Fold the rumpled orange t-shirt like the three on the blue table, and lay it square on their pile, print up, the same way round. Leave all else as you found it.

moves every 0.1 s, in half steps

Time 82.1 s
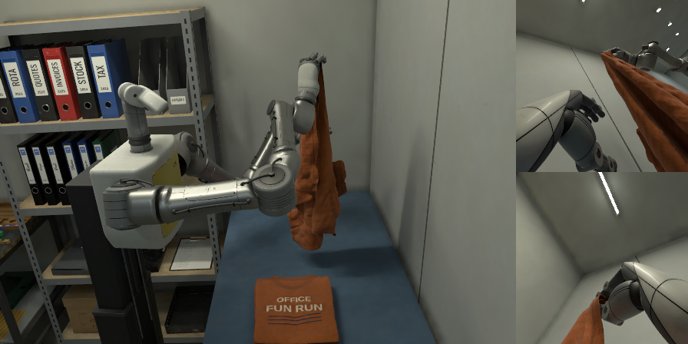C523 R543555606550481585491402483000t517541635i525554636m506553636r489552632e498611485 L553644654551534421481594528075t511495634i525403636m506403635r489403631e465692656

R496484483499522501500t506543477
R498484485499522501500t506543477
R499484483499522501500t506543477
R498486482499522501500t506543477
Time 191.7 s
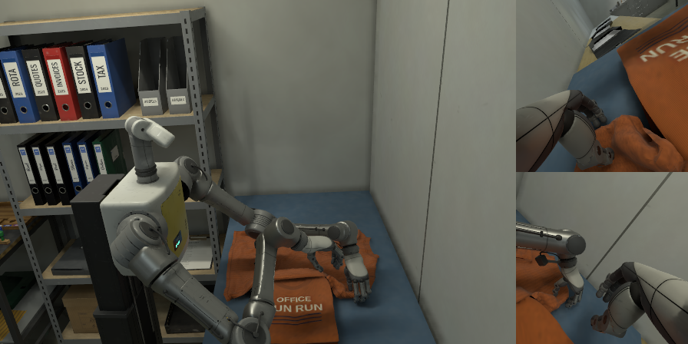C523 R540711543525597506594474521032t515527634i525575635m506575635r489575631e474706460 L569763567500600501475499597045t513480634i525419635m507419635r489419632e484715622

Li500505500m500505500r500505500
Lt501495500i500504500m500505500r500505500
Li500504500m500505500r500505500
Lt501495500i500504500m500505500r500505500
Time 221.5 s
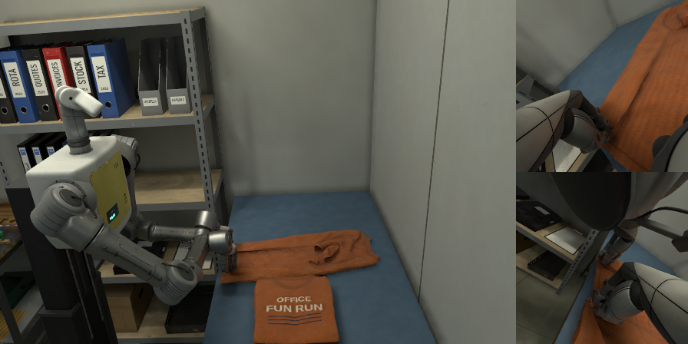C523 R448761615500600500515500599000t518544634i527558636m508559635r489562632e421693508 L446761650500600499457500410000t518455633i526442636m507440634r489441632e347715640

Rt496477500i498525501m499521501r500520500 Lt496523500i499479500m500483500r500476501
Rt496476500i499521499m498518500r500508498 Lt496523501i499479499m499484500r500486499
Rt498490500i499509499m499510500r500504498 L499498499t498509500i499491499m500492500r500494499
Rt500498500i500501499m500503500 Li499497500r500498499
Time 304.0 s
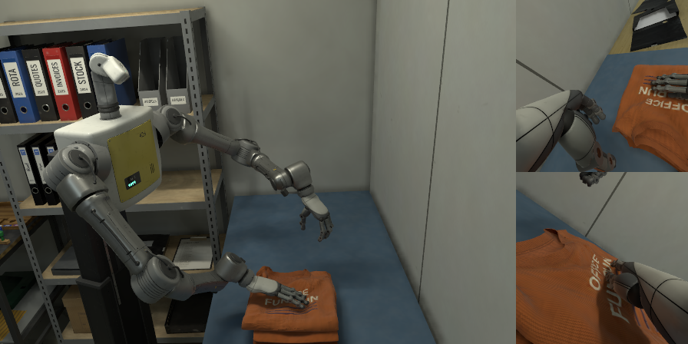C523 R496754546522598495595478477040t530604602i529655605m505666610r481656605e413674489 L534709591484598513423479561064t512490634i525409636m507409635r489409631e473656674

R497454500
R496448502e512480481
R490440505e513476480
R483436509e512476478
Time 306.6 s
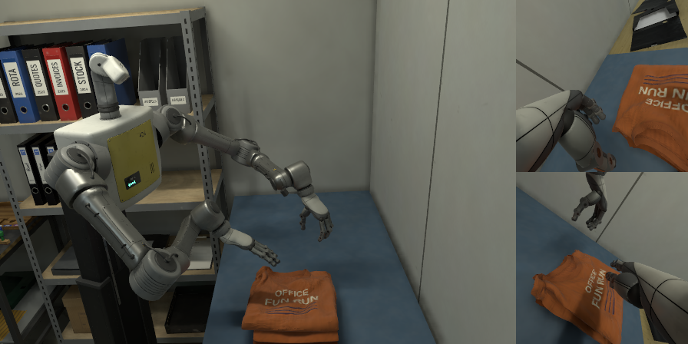C523 R472713556500600500599500486040t530604601i529655605m505665610r481656605e419659475 L534709591484598513423479561064t512490634i525409636m507409635r489408631e473656674

R493480493502496504500 L486478482499496499500t499505500i500494500m500494500r500494500
R488470489500492506500 L479464470498492496500t499508500i500491500m500491500r500491500
R487464485500490508500 L473454465498488496500t498510500i500490500m500490500r500490500
R485460487501488511500 L470448459498488496500t498511500i500490500m500490500r500490500
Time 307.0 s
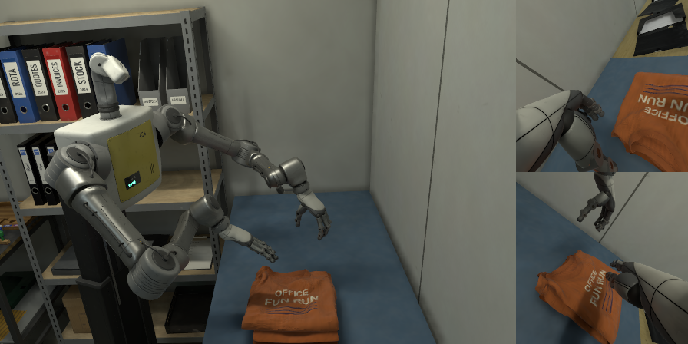C523 R469707554495600500599505491040t530604601i529655605m505665610r481656605e419656471 L530701585485598510419482556085t510500634i525398636m507398635r489398632e474656672

R487460488501488511500e512460475 L470448459498488496500t498510499i500490500m500489500r500490500
R487460488500488508500e510460477 L471450458498488496500t499508499i500491499m500491500r500491500
R487460488500490508500e507462477 L471452460498488496500
R488468489500490508500 L476460467497492497500
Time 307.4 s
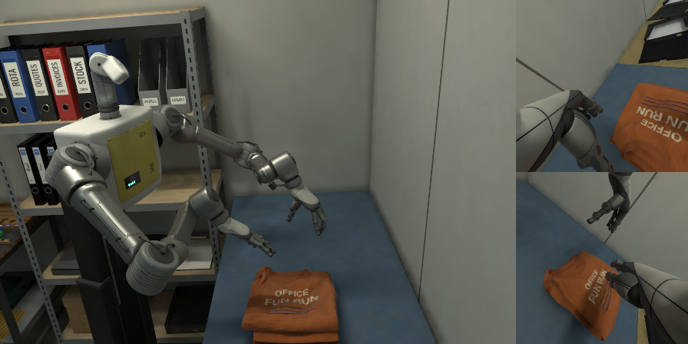C523 R467700551488599500599512500040t530604601i529655605m505665610r481656605e421648466 L524691577487599508414485549104t509510633i525389635m507388636r489387632e476657667

R491476492500492506500 L482470475499494499500
R494486495 L489484488
hold
L496498499500500500500
hold
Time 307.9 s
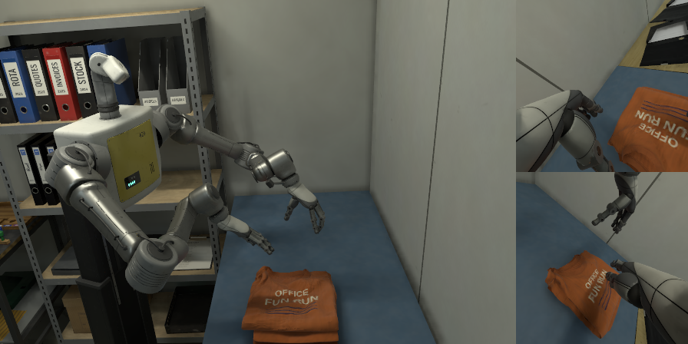C523 R466697551486599500599514502040t530604601i529655605m505665610r481656605e421645465 L523689575488599507413486547104t509510633i525389635m507388636r489387632e477657664

hold
hold
R496500499 L497498500
L499498501
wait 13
Rt499498503i500498502m500500501
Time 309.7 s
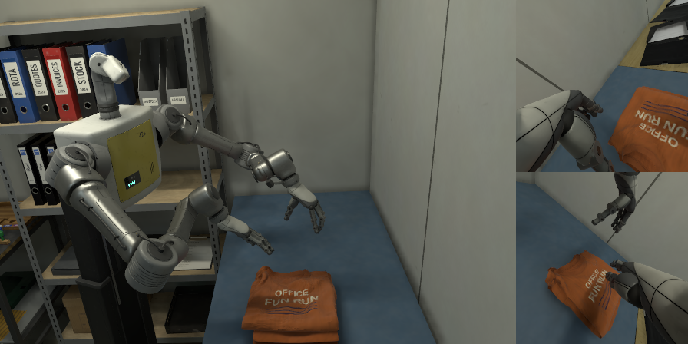C523 R466698551486599500599514502040t530604601i529655605m505665610r481656605e421646465 L523689575488599507413486547104t509510633i525389635m507388636r489387632e477657665

Rt495478519i499489511m500493507r501498503
Rt487442534i498480519m501476518r503488512
Rt482408529i497465525m502462521r505476518
Rt484411512i498473517m501462515r506470519
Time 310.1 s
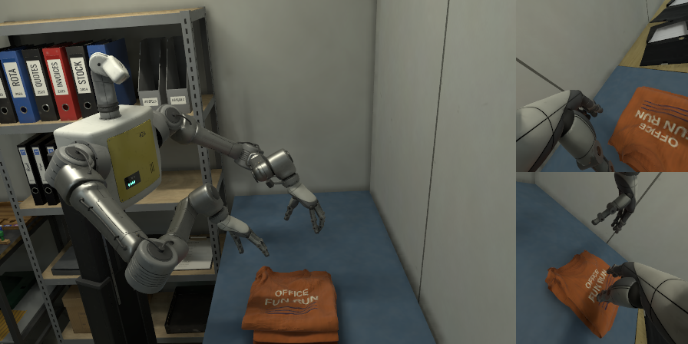C523 R466698551486599500599514502072t518549635i527633625m506641628r484643618e421646465 L523689575488599507413486547104t509510633i525389635m507388636r489387632e477657665

Ri498479510m501475507r505472513
Rt496473495m500486502r503481507
hold
Rr500497501
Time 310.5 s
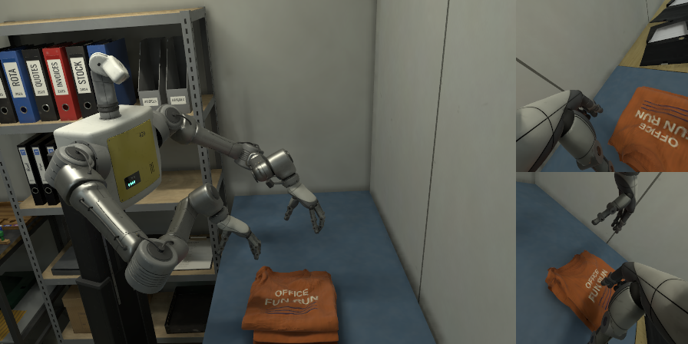C523 R466698551486599500599514502104t509491633i524609636m506614635r489614631e421646465 L523689575488599507413486547104t509510633i525389635m507388636r489387632e477657665

hold
hold
hold
hold
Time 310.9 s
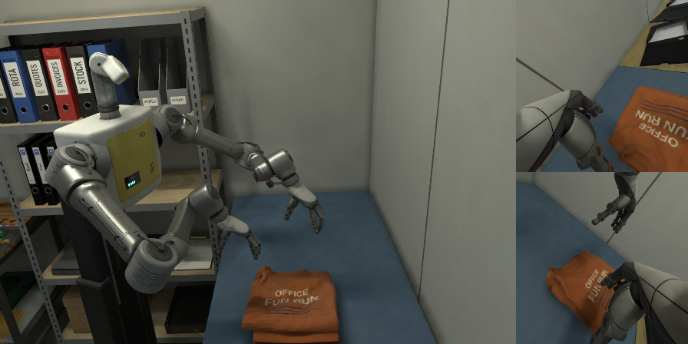C523 R466698551486599500599514502104t509490633i524609636m506613635r489613631e421646465 L523689575488599507413486547104t509510633i525389635m507388636r489387632e477657665

hold
hold
hold
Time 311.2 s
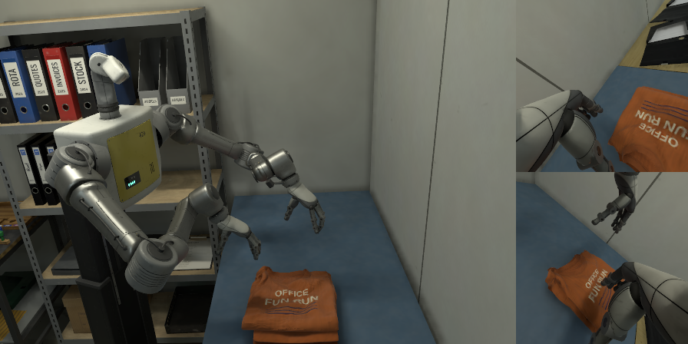C523 R466698551486599500599514502104t509490633i524609636m506613635r489613631e421646465 L523689575488599507413486547104t509510633i525389635m507388636r489387632e477657665

hold
hold
hold
hold
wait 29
done
